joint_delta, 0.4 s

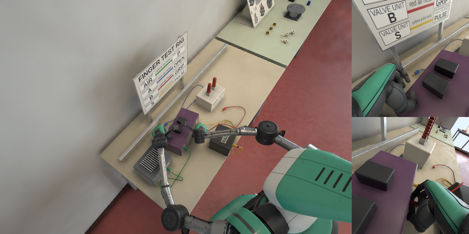R joints 85 0 -83 63 38 -98 132, 624 31 35, 25 19 -95, 41 -91 -7, 0, tips 13 38 104, 18 59 109, 6 45 63, -10 43 56, -22 42 51. L joints 69 39 -47 76 -117 59 -147, 688 178 95, 2 -42 -91, -100 -1 -2, 11, tips 19 -28 105, 17 -66 108, 7 -44 74, -10 -40 66, -21 -39 60. Torso joints 195. Base. Camera 149 412 1185, 47 -26 -85, -54 -84 -5

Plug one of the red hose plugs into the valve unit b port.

R512435438443438471505500t508521486i506474481m500500500r500500500l500500501 L488497495493496487496506t495506504i499500500m500500499r500500499l501500499 B500500500
